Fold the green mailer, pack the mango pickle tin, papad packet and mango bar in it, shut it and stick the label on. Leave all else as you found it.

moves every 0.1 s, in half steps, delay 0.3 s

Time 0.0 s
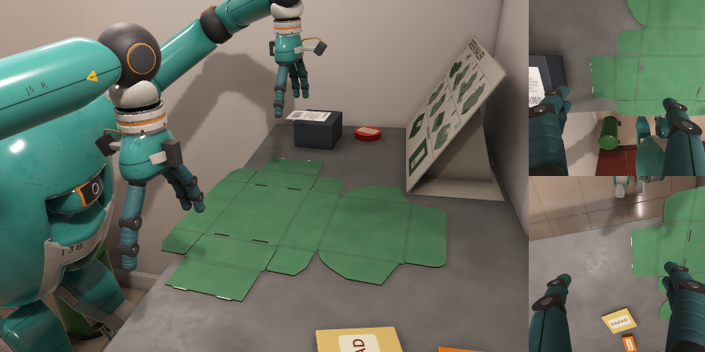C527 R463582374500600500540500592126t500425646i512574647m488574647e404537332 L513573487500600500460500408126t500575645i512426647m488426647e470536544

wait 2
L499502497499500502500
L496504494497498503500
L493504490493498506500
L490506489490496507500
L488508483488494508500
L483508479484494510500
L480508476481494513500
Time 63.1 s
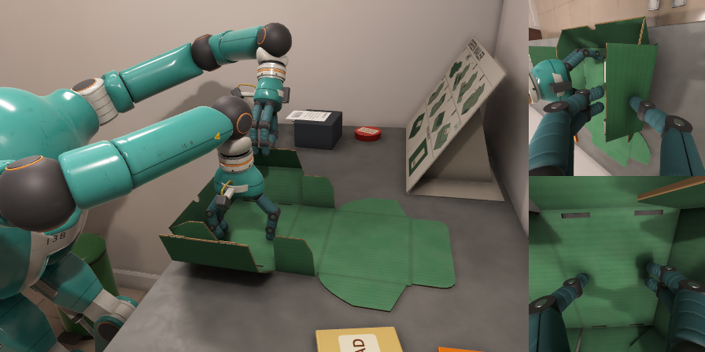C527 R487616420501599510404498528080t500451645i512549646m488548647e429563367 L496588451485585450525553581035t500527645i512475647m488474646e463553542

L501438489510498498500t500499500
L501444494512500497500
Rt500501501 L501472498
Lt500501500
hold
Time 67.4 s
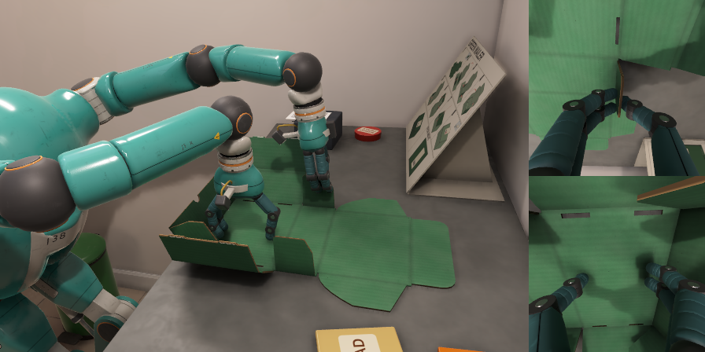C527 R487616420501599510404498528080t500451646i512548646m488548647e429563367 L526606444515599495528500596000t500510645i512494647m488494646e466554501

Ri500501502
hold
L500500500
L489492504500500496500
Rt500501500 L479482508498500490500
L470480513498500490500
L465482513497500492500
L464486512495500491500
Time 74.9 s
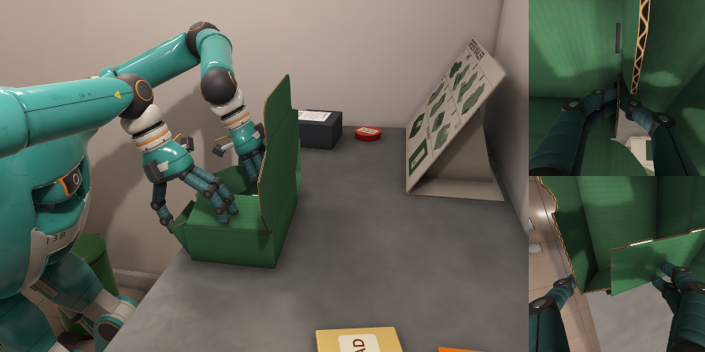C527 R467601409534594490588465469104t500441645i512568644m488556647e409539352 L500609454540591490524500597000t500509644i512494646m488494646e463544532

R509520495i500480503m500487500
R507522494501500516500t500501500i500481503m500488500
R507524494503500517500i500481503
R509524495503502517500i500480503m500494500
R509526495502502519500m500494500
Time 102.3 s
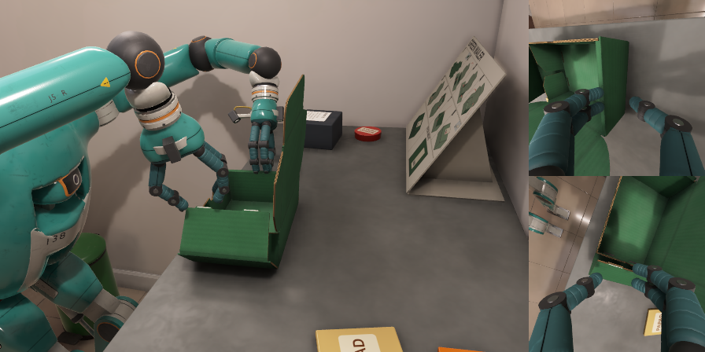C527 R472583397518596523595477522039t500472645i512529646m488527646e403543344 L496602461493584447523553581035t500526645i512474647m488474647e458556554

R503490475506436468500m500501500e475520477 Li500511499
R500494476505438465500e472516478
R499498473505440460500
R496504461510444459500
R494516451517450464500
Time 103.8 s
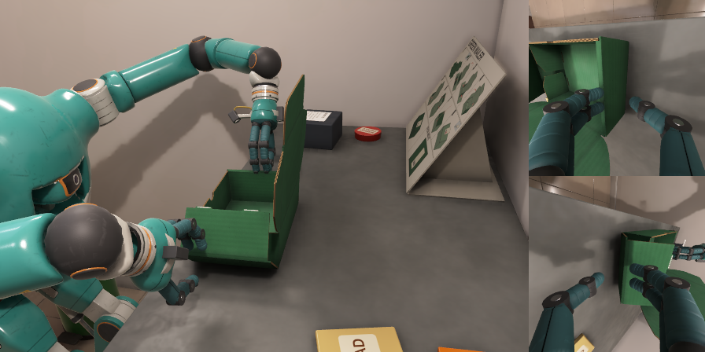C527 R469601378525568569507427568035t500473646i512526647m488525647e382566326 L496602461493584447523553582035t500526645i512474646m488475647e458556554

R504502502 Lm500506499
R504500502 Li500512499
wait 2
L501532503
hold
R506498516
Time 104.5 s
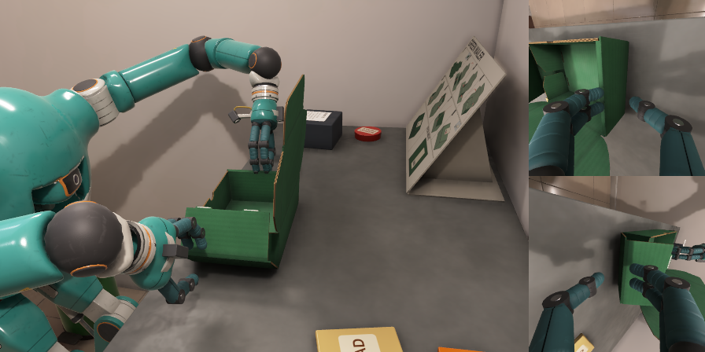C527 R469600378525568569507428569035t500473646i512526647m488525647e382566326 L496602461493584447523553582035t500526645i512474647m488475647e458556554

R515492544
R521488565
R523486570500498500500
R522490567e534494516
R519498564e533494515
R515506553495502502500e526492514
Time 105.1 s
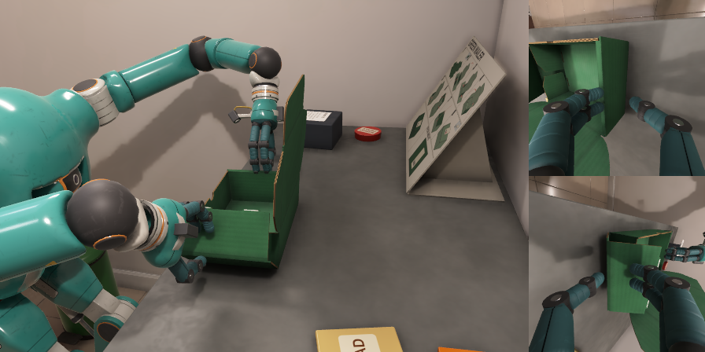C527 R472598389525568569507428569035t500473646i512526647m488525647e386566328 L496602461493584447523553582035t500526645i512474647m488475647e458556554

R511514538488502503500
R507520528477502507500t500494502
R507512519468504507500
R506510516463504509500t500498500
R508512512460504510500
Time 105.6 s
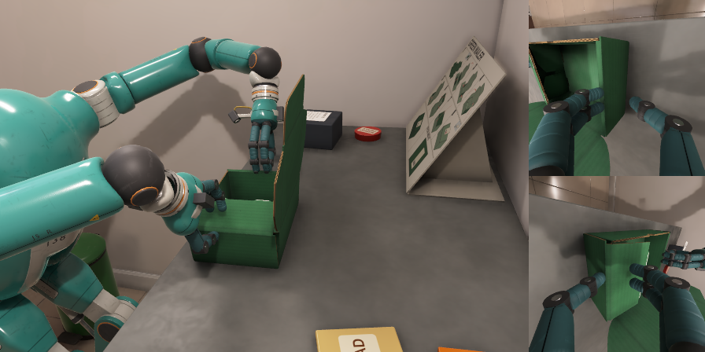C527 R475598402524573564508433573034t500474645i512525647m488525647e395564332 L496602461493584447523553582035t500526645i512474647m488475646e458557554

R507514510458506509500
R507512510458506509500
R505512509460506510500t500501500
R507514508461506508500t500502500e543468551
R506516507459504508500e543468555
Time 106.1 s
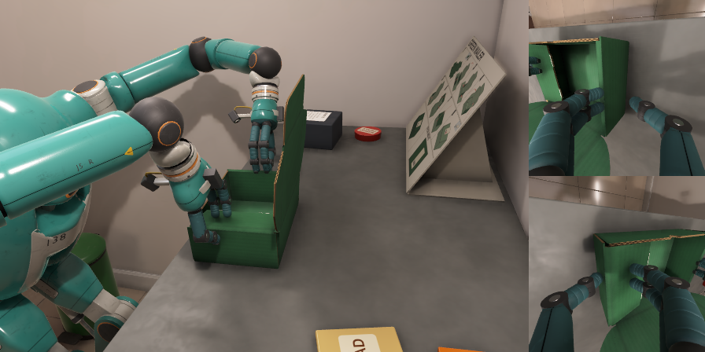C527 R476601405519592533516464592037t500472646i512526647m488525647e405556340 L496602461493584447523553582035t500526645i512474647m488475646e458557554

R505516509458504509500t500502500i500500499 Li500512498
R505518509460506510500
R506518507460506510500 Lm500505499
R505514504468504507500
Ri500499500 Li500512499
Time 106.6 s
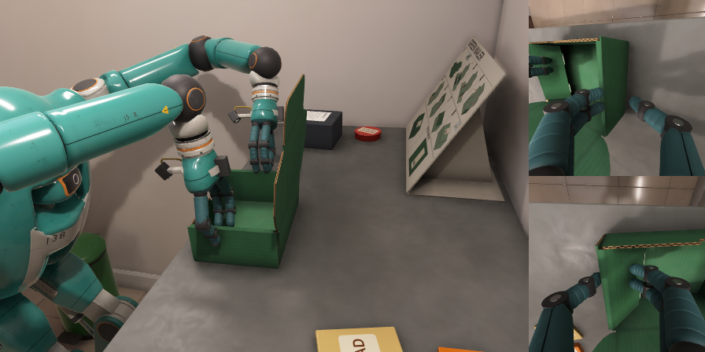C527 R477605406512599495522502597036t500473646i512526646m488525647e417549355 L496602461493584447523553582035t500526645i512474646m488475646e458556554

R504504500i500499501
R504504500500500500500t500502499
Lm500505500
hold
hold
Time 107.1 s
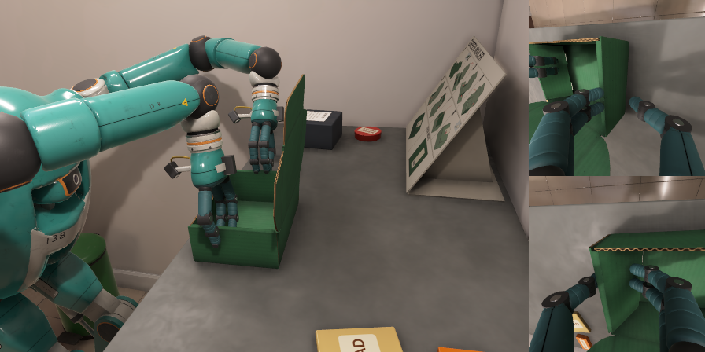C527 R477606406507597477524520595036t500473646i512526647m488525647e423547365 L496602461493584447523553582035t500526645i512474646m488475646e458556554

R503504497t500501500m500495500
R502506496502500501500t500500501
R503508495504500500500m500495500
R502510492507498499500t500501500m500499500
R500508491510498498500t500507498i500495499m500497499
R502508492512498497500
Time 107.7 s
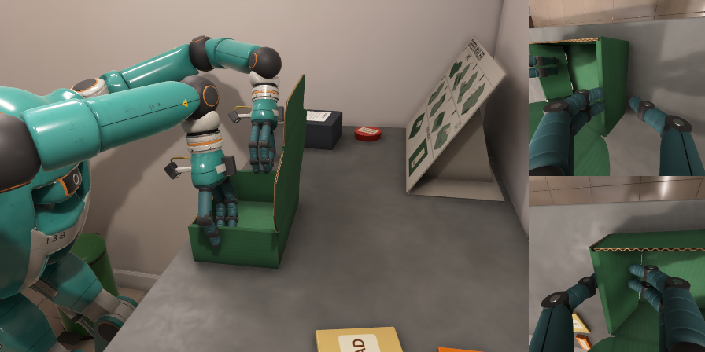C527 R477607406507597478524519595034t500472646i512525647m488522647e423548364 L496602461493584447523553582035t500526645i512474646m488474647e458556554

R500508491517498497500t500506499i500495499m500495499
R500508491519498498500i500495499
R502508492514498498500t500503499i500495499m500495499
R501510494512500499500t500503499i500495499m500495499
R502510496507500499500m500495499e490500489
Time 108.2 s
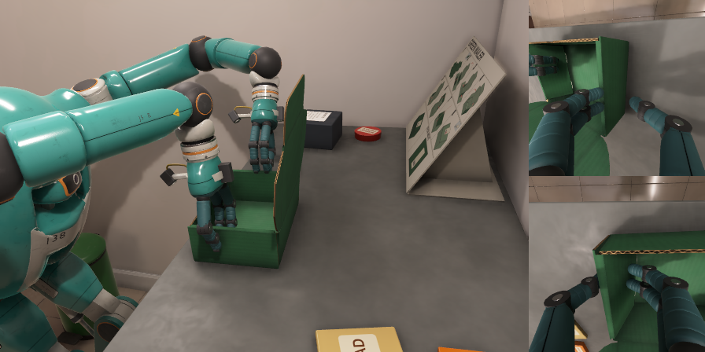C527 R477608405510599489523509597027t500478645i512523646m488521646e420550358 L496602461493584447523553582035t500526645i512474647m488474647e458556554

R502510496t500503500i500496499m500495499 Li500513498
R503510499t500504499i500496499m500495499
R503512499t500504499i500495499m500495499
R502514496t500505499i500495499m500494499
R502514496t500506498i500494499m500494499
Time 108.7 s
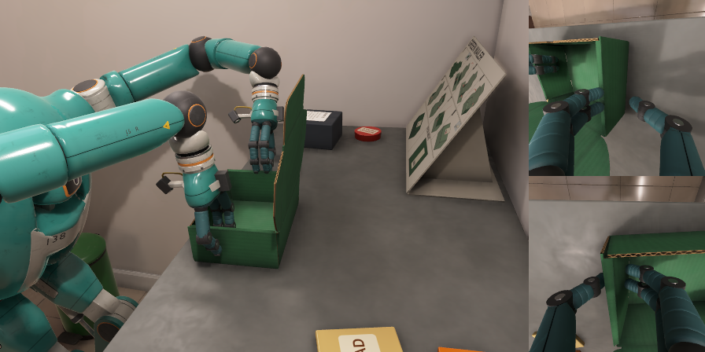C527 R476610404512599498522500597020t500481644i512519646m488517646e417551353 L496602461493584447523553582035t500526645i512474647m488474647e458556554

Rt500507498m500493499
Ri500493498m500492498
Rt500508497 Li500514498
Rt500509497i500492498m500491498
Rt500510496m500491497
R502514496
Rt500512496i500491498m500490497
R502512496t500512495i500490497m500489497
R502508496
R502506496t500514494i500489496m500488496
R503504497
Rt500515494i500487496m500486496
Rt500516493m500486495 Lm500504499
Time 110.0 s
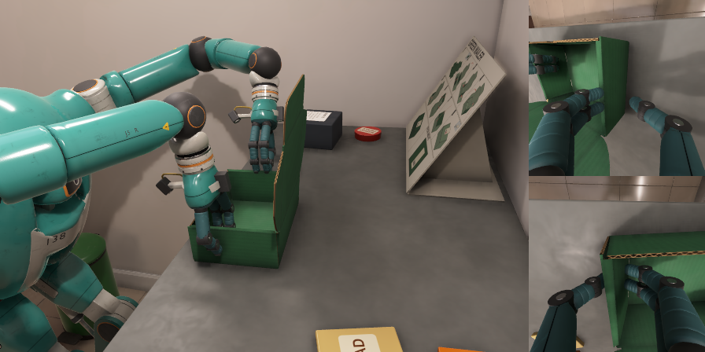C527 R476610404513599498522499597017t500483644i512518646m488516645e417551353 L496602461493584447523553582035t500526645i512474646m488475647e458556554

R501508498
R501512498t500518492i500486495m500484494 Li500514499m500504500
R502514496
R502518496t500519491i500485494
Rt500520491i500484494m500483494
Li500514498
Rt500521490i500483494m500482493
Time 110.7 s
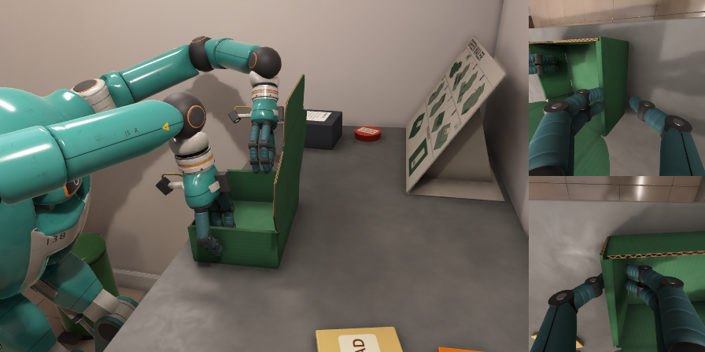C527 R476610404513599498522499597016t500483644i512517645m488516645e417551353 L496602461493584447523553582035t500526645i512474647m488474647e458556554

Rt500522489
hold
R502512496t500523488i500482493m500480492
R502508496 Lm500504499
R503504499t500525487i500480492m500479491 Li500514497
R503500499
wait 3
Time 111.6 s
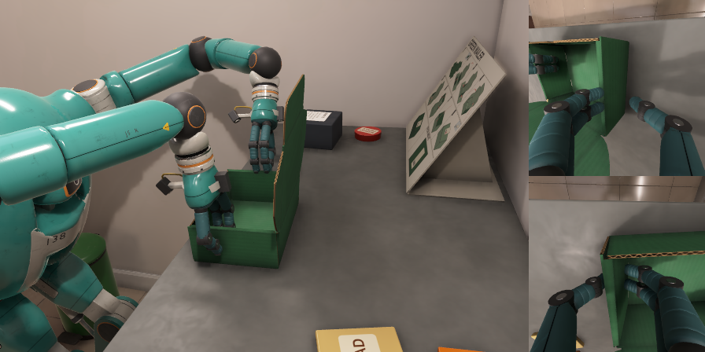C527 R476610404513599498522499597015t500484643i512517645m488516645e417551353 L496602461493584447523553582035t500526645i512474647m488475647e458556554

Rt500525486i500483493m500481492 Lm500503500
hold
Rt500523488i500488495m500485494
Ri500487495m500484494 Li500513499
Li500512499m500502501
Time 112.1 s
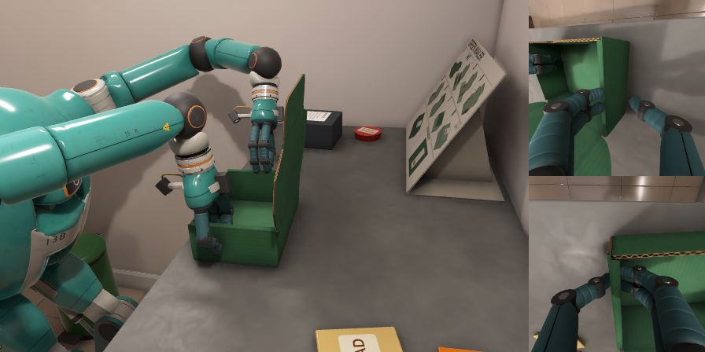C527 R476610403512599497523500597003t500488642i512509643m488509643e417551353 L496602461493584447523553582034t500526645i512475646m488476646e458556554

hold
R505504504
R505508504
R505510504 Lm500502500
R503512503
hold
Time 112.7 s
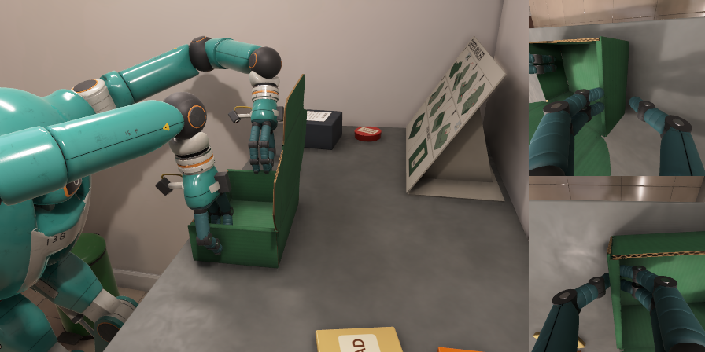C527 R476610403512599497522500597003t500488643i512509644m488509644e417551353 L496602461493584447523553582035t500526645i512474646m488475647e458556554

R505512504
hold
hold
hold
Rt500512494i500493497m500492496
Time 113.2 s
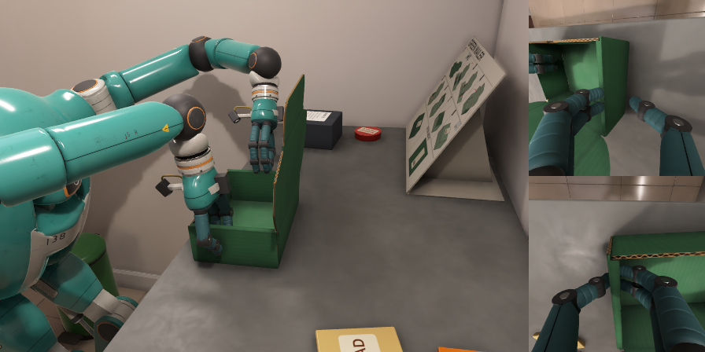C527 R476611403513599497522500597003t500488642i512509644m488509644e417552353 L496602461493584447523553582035t500526645i512474646m488475647e458556554

Rt500501500i500499500m500499500
Rt500499500i500501500m500501500
Rt500498500i500503500m500503500
Rt500497500i500504500m500504500
Rt500492501i500511501m500512501
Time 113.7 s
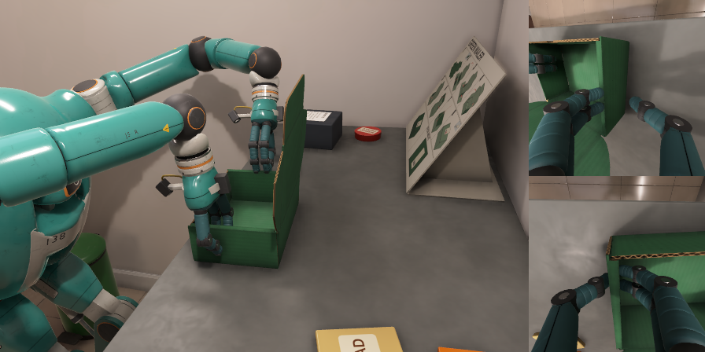C527 R476611403513599497522500597005t500487643i512509644m488509644e417552353 L496602461493584447523553582035t500526645i512474646m488475647e458556554

Rt500488502i500512502m500513502
Rt500488502i500511502m500511502
Rt500495501
Ri500504501m500503501
hold
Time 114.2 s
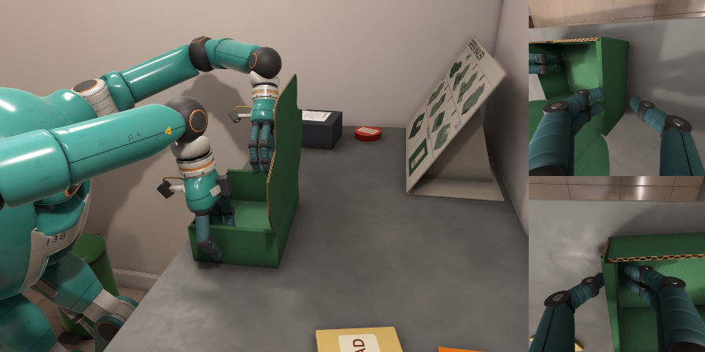C527 R476612404512599497522500597027t500476644i512520645m488520645e417552353 L496602461493584447523553582035t500526645i512474647m488474647e458556554

R503500499
R501482498m500501500
R502452496
R507438490511498501500
R513446482531496499500e469496468
R518462475548496496500e460512453 Li500514498
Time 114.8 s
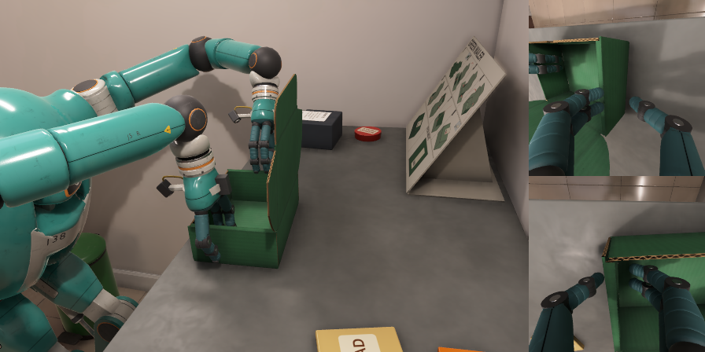C527 R476610404512599497522500597034t500473645i512525646m488525647e417552353 L496602461493584447523553582035t500526645i512474647m488474647e458556554

R523476473555496495500
R522492472551496495500
R516504470539496496500
R510516474525498498500
R505526485512500499500
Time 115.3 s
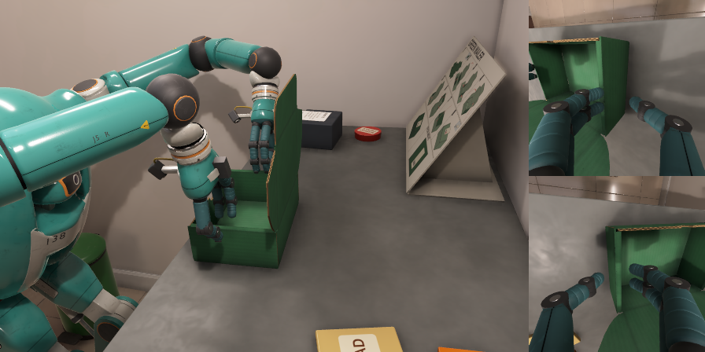C527 R479597400514595529519469593035t500473645i512525646m488525647e409553345 L496602461493584447523553582035t500526645i512474646m488474646e458556554

R503530495
R503528499
R503526499
R503534499499500502500
R502536501
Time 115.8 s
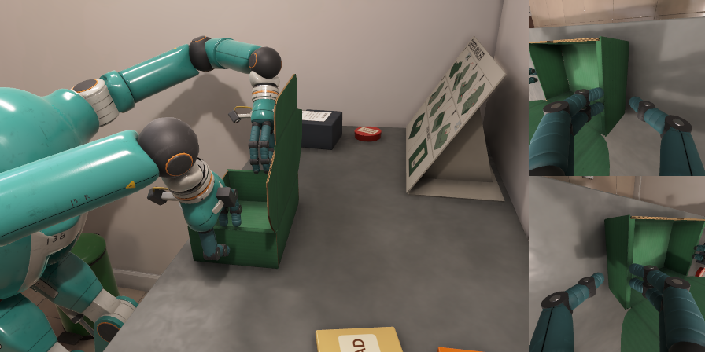C527 R481601395516586548516450585035t500473645i512526646m488525647e404561338 L496602461493584447523553582035t500526645i512474647m488474646e458556554

R502532501i500496501
Ri500495501m500497500
Ri500494501m500496500
hold
Ri500493501m500495500
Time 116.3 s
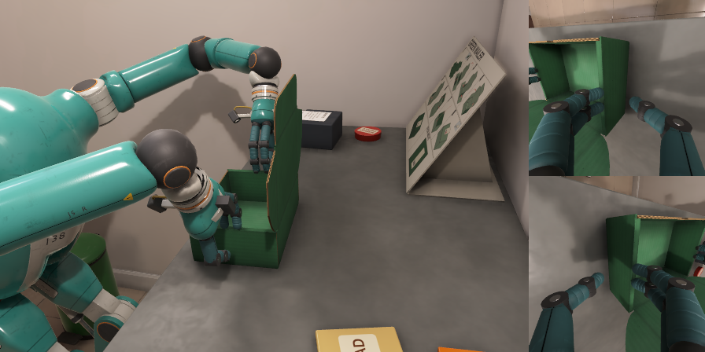C527 R481603395517585550516448584038t500473645i512529646m488528646e403562338 L496602461493584447523553582035t500526645i512474646m488474646e458556554

Ri500493501
R504522502i500492501m500494500 L501526503
R504510502i500492501 L501514503
R502500501i500492501m500494500 L500502500
R503490499e506484507 L500490500
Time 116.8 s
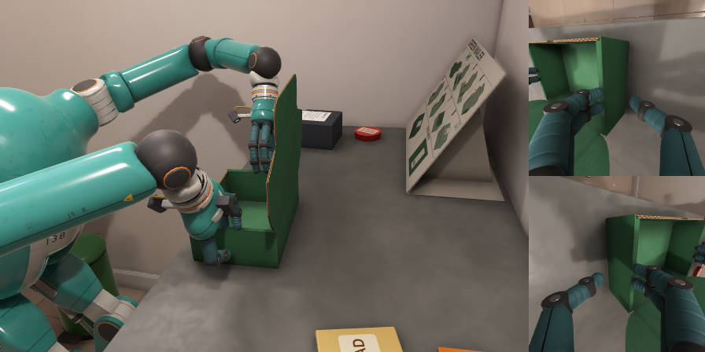C527 R481603395517585550516448584037t500473645i512528646m488527647e404562338 L496602461493585447522553582035t500526645i512474647m488474647e458556554

R502474501i500494500e505476509 L499474502
R499456502496500500500i500495499m500499500 L499456502505500498500m500499500
R488446508486500502500i500501499m500503500 L488446497513498495500i500495500m500498500
R477442516468502503500i500504499 L472444494530496487500i500489501e498444466
R468446522453504502500i500505500 L459448492543496483500i500489502
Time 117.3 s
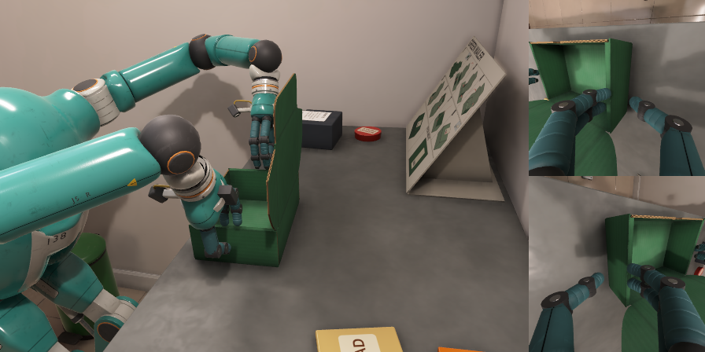C527 R481598395516586548516450585031t500473645i512521648m488522647e404559339 L496598461493586450522550583028t500526645i512486645m488477647e458554553

R464450525448506502500 L458448491547494480500i500493501
R471464520460504501500i500502500 L468464494536494484500
R487484509 L486484498519498493500
L498498499
hold
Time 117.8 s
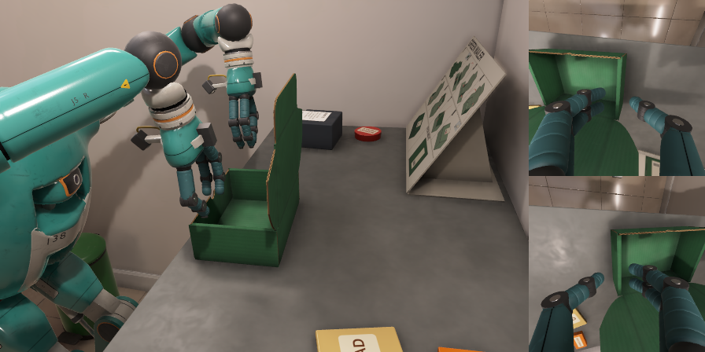C527 R474584399515598515520482596034t500473645i512525647m488525647e407546346 L488583460507598479524518595034t500526645i512476647m488475647e458541543

R500500500500500500500
hold
L498500499
L496500500
L496498500
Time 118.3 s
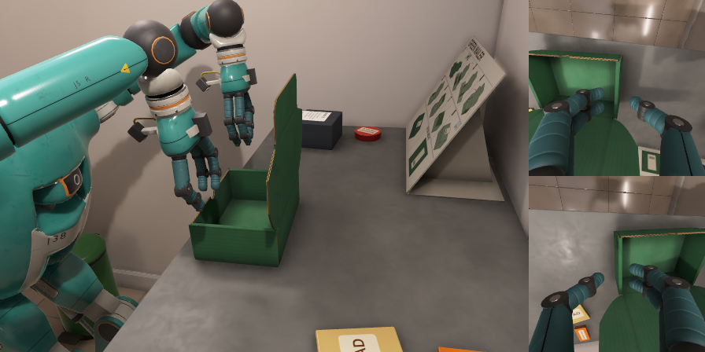C527 R473583400515598511520486597035t500473645i512525647m488525647e408543348 L487582461509598484524513596034t500526645i512475647m488475647e458538540

hold
hold
R493500501500498500500t500499501i500501500m500501500 L506500505t500501500i500499500m500499500
R459492503496484500500t500491501i500509500m500510500 L532498530501502498500t500509500i500490500m500491500
R423484504492470498500t500482500i500518500m500518500 L560498556503506497500t500518500i500482500m500482500
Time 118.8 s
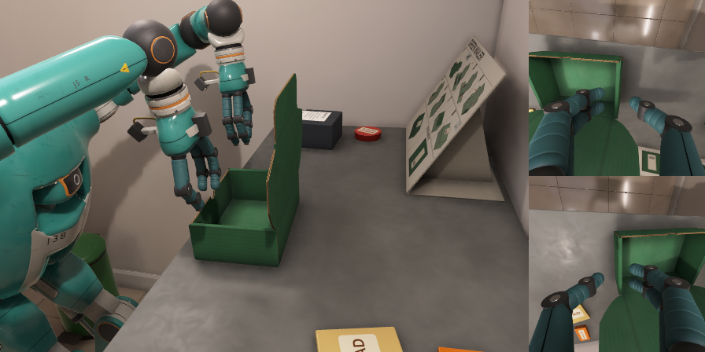C527 R473583400515598511520486597035t500473645i512525647m488525647e408543348 L486582461509598484524513596034t500526645i512475647m488475647e458538540

R407480506491464496500t500476500i500525500m500525500e449486468 L571496570504508495500t500524500i500475500m500476500e495508524
R403482504491462496500t500473500i500528500m500527500e447484471 L573496571504508495500t500524500i500476500m500476500e495506520
R403482504492462498500t500472500i500526500m500526500e450488475 L574494569504506495500e499508513
R403482504492462498500t500477500i500524499m500524499 L574498569506506496500e502510505
R405482505490462498500i500516499m500517499 L574496569506506496500e504510502
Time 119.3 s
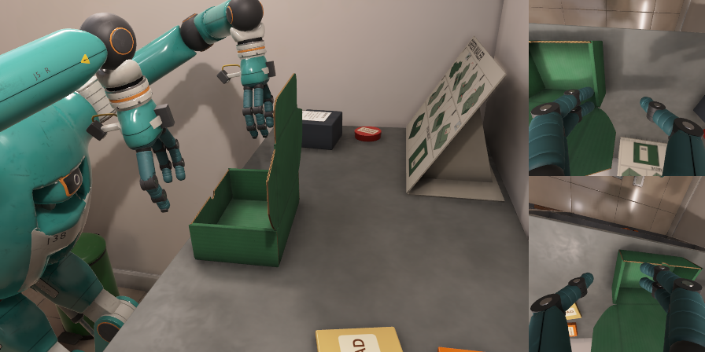C527 R454579401516598508494492600082t500450646i512549648m488549647e398540342 L501581475511598486529511595080t500549646i512452647m488452647e457540545

R404482506490464498500t500493499i500509499 L572496569506508496500e507508494
R403482506491464500500t500496499 L574494569504508495500m500499500e507504490
R410482505491464500500t500498499 L572494569504506495500
R445488501496478500500 L572496569506506496500
R482498501499492502500 L571496566506506496500
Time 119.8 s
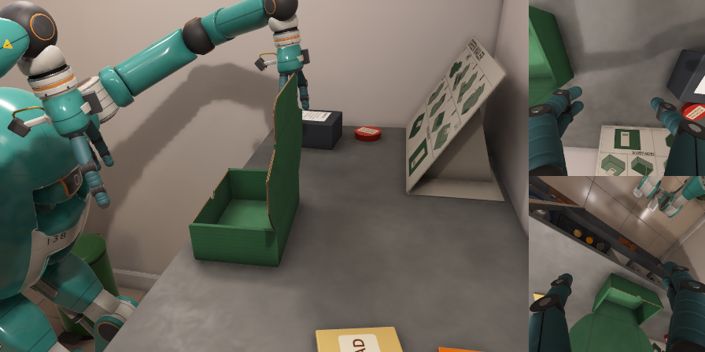C527 R430574402517598505464501593126t500427646i512574647m488574646e387538337 L520580492512599489535506593096t500558646i512444647m488444647e458543545

L561496555504506495500
R502500501 L549496542503506497500
L542496537503504497500
L533498529503502497500
L517500516
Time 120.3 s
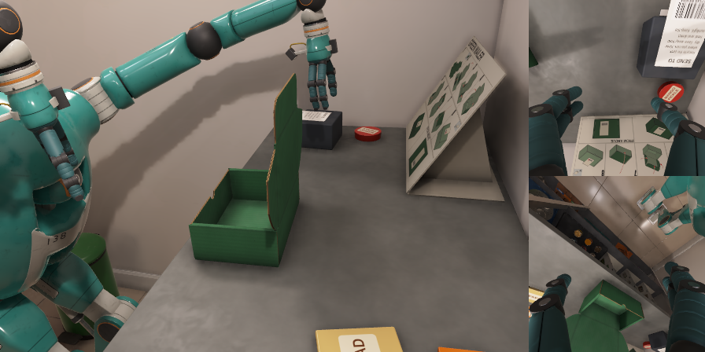C527 R421573402516599504451504587126t500425645i512574646m488574647e382538335 L538578509514599491541502591097t500558646i512444647m488443647e462545537

hold
hold
hold
hold
L501500498
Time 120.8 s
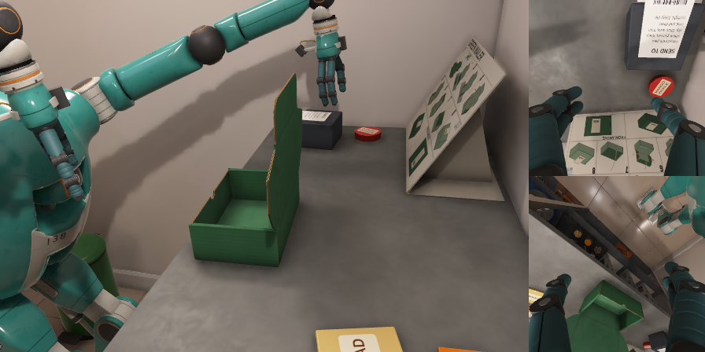C527 R421573402516599504451504587126t500425645i512574646m488574647e382537335 L544578514515599493542500591097t500558645i512444647m488443647e464546525

R497498501
hold
hold
hold
B503500502
B513499509
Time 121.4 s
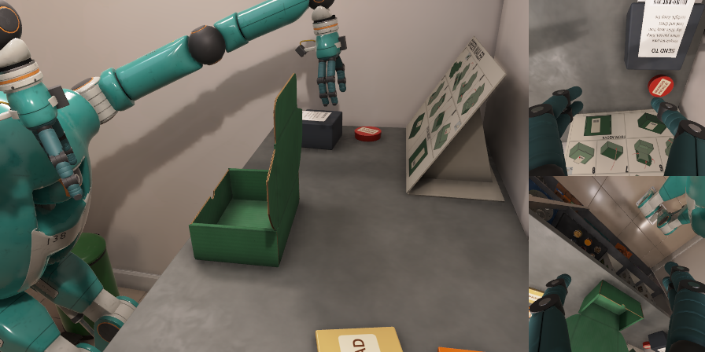C527 R420572402516599505451504587126t500425645i512574646m488574647e382537335 L544578514516599493542500591097t500558645i512444647m488443647e464546525

B528497519
B542496529
L510506498 B552496536
B556496539
B556496539
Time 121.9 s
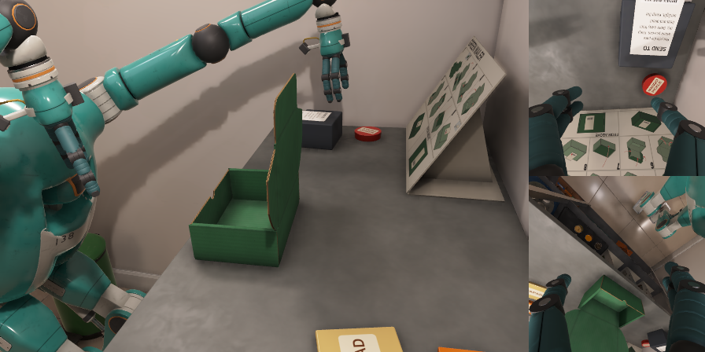C527 R429572402516599505448504585126t500425645i512574646m488574647e391537334 L548577518516598493538500592097t500558645i512444647m488443647e468546526

B550497535
B540497528
B526498519
B511499508
hold
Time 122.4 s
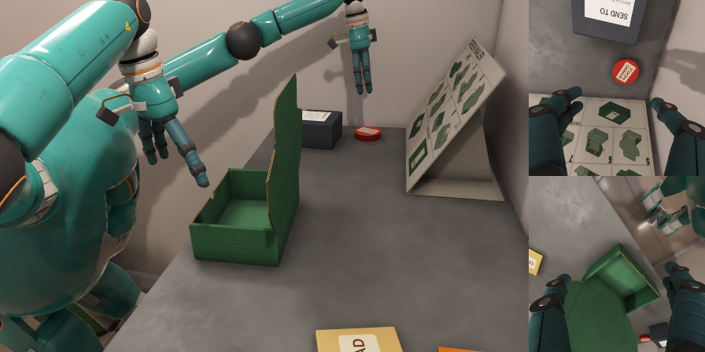C527 R467573405514599507437503577126t500425645i512574646m488574647e437537332 L568578537516599496525500597097t500558645i512444647m488443647e486546532

L494496499
R498500499
hold
hold
hold
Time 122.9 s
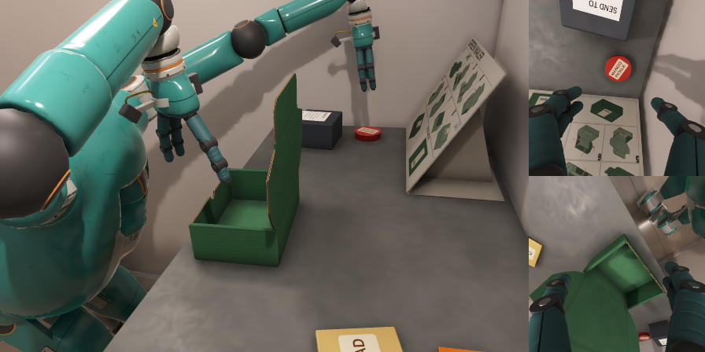C527 R471572406514599507435504576126t500425645i512574646m488574647e447537333 L570578540517598496523500597097t500558645i512444647m488443647e491546534

hold
R474496461502496496500 L501532503
R450494422503490495500 L503564503
R438492405503490493500 L500572504
R437492407503490495500 L501564503
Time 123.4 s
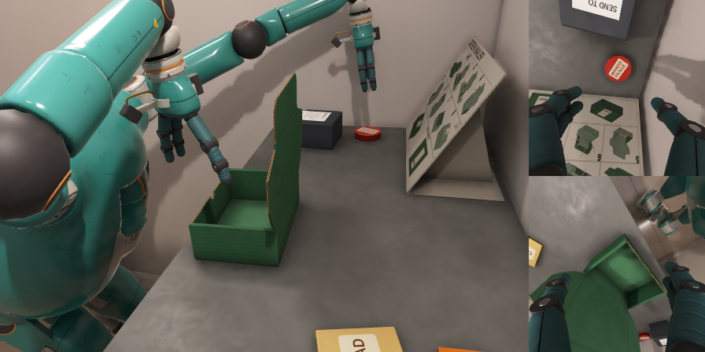C527 R471572405514599508434504575126t500425645i512574646m488574647e447537333 L570579540517599496523500597097t500558645i512444647m488443647e490546535

R439492408501490494500 L501542503
R445492415501490494500
R465496446501494498500 L500500500
R489498482
L502502501
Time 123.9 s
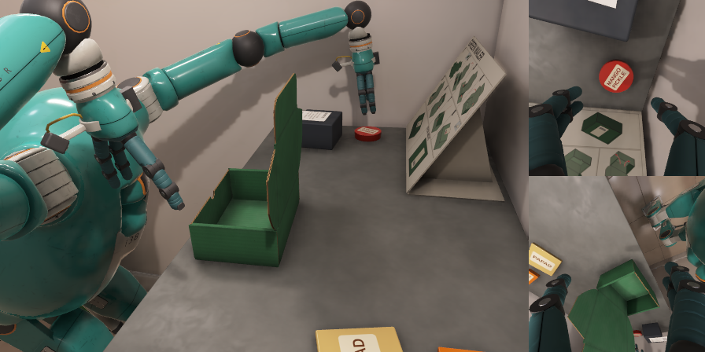C527 R453570378521597513427507568126t500425645i512574646m488574647e408552317 L571594541517599496523500597097t500558645i512444647m488443647e488553547

hold
L500504500
L501528498
L501554498
L500566500e494520522
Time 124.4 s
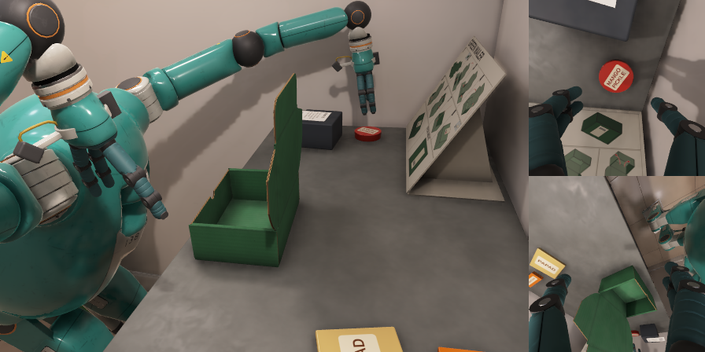C527 R452570376520597513427506568126t500425645i512574646m488574647e405553317 L571594541517599496523500597097t500558645i512444647m488443647e488553547

L500562500
L501552498
L501544498
L500534500
L499524502
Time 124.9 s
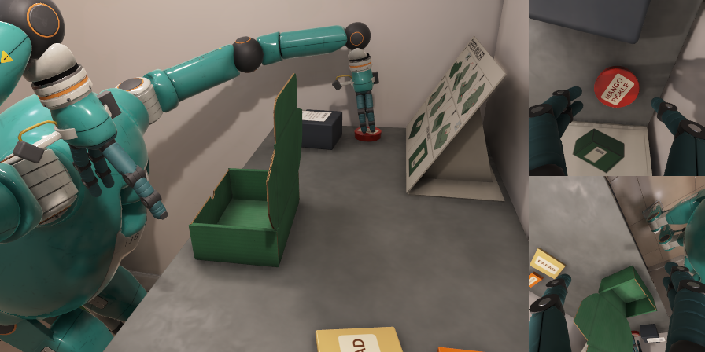C527 R452570376520597513427506568126t500425645i512574646m488574647e405553317 L571609540516599496523500597097t500558645i512444647m488443647e487558551

L500512500
hold
hold
hold
hold
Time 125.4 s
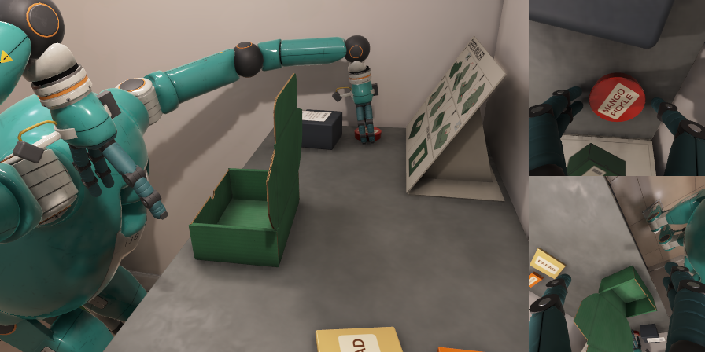C527 R452570376520597513427506568126t500425645i512574646m488574647e405553317 L571615540517599496523500597097t500558645i512444647m488443647e487561552

hold
L499500502
hold
L497500501
hold
L500500500
Lt500495500i500504500m500503500
Lm500504500
Lt500495500i500504500
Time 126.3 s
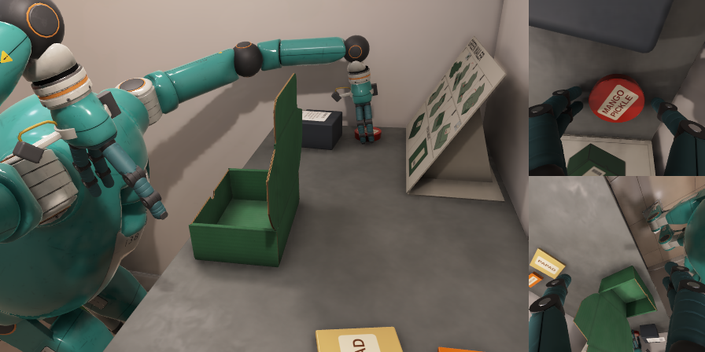C527 R452570376520597513427506568126t500425645i512574646m488574647e405553317 L570615541517599496523500597097t500558645i512444647m488443647e487561553

Li500505500m500504500
Lm500504500
Lt500498500i500505500m500504500
Lt500498500i500505500m500504500
Lt500497500i500505500m500504500
Lt500497500i500505500m500504500
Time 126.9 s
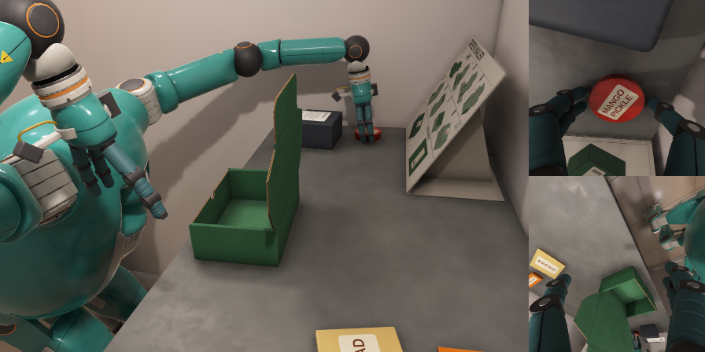C527 R452570376520597513427506568126t500425645i512574646m488574647e405553317 L571615541517599496523500597086t500552645i512450647m488449647e487561553

Lt500496500i500505500m500505500
Li500505500m500505500
Lt500497500i500505500m500505500
Lt500497500i500499500m500505500
Lt500501500i500499500m500505500
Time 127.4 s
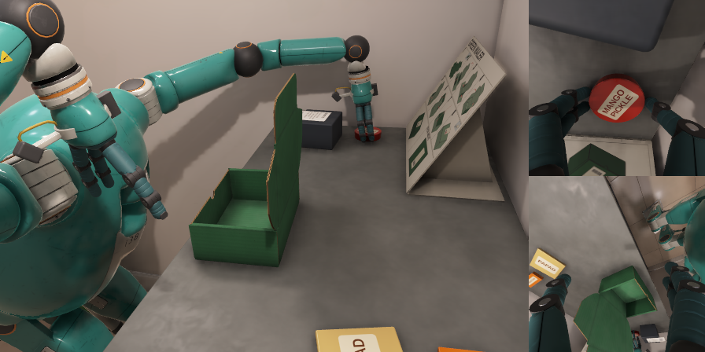C527 R452570376520597513427506568126t500425645i512574646m488574647e405553317 L571615540517599496523500597074t500548645i512457647m488456647e487561553

Lm500500499
Lt500494500i500506500m500504500
Lt500486499i500511499m500509499
Lt500481498i500514498m500513498
Lm500513498
Lt500481498i500515498m500515498
hold
